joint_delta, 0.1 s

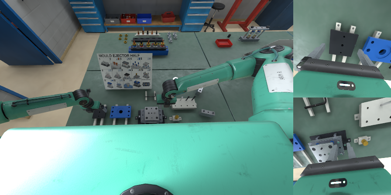R joints 83 36 -117 125 -113 68 -84, 387 -123 138, -2 1 -100, -1 -100 -1, 30. L joints 58 70 -99 118 60 -62 56, 396 358 60, 0 -1 -100, 0 -100 1, 110. Torso joints 827. Base. Head -2 61. Camera 121 0 750, 48 -1 -88, -3 -100 0

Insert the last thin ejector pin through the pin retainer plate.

R522571476472520467400500 L499500500498500502499500 T501 B500500500
